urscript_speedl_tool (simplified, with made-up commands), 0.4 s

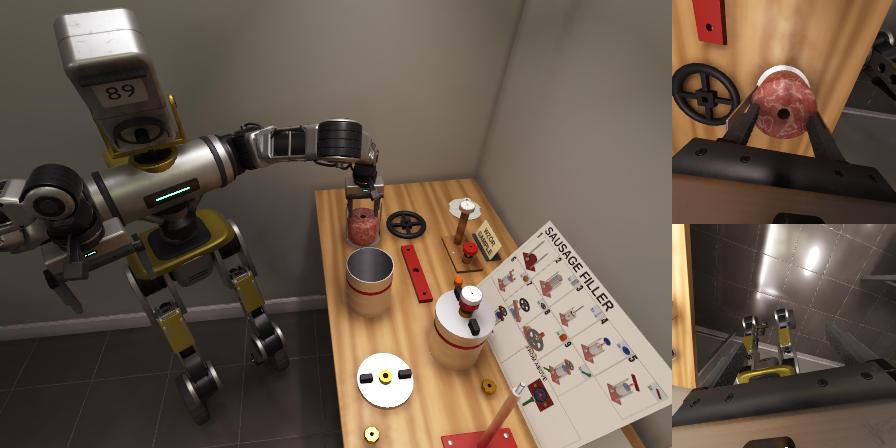R -390 528 422, 0 100 0, -80 0 -60, 110. L 72 786 913, 0 100 0, -100 0 -5, 67. Base. Camera 891, -1 67 74, 100 1 0

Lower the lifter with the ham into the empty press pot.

right: speedl(in_tool([0.000, 0.000, 0.000, 0.00, 0.00, 0.00]), a=5)
right: rq_move(0)
left: speedl(in_tool([0.000, 0.000, 0.003, 0.00, 0.00, 0.00]), a=5)
left: rq_move(43)
set_base([0.000, 0.000, 0.000])
